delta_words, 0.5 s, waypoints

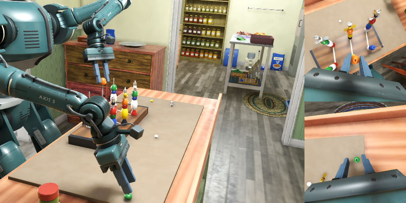R -32 448 643, 42 90 -5, -12 0 -99, 38. L -171 307 1100, 24 91 -34, -82 0 -58, 25. Base. Camera 508, 2 33 94, 100 -6 0

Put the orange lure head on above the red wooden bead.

R right 0 tipaway 0 L down 5 close 24 B500500500
